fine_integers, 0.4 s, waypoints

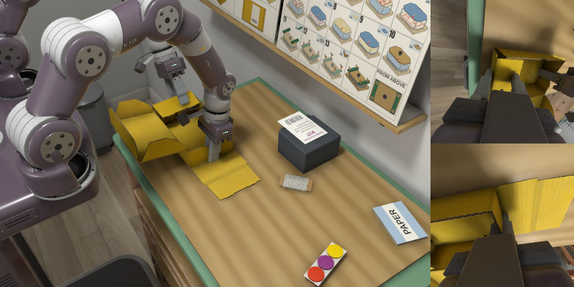R 431 -117 26, -16 0 -99, 0 -100 0, 7. L 452 96 79, 4 -40 -91, 1 -92 40, 45. Base. Camera 43 -857 814, 35 66 -67, 85 -52 -6
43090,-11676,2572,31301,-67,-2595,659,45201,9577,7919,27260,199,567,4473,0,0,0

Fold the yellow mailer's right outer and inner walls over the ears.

42831,-11530,1622,31343,-18,-2821,41,45544,8497,6538,30020,292,-1459,4389,-6,-26,-9
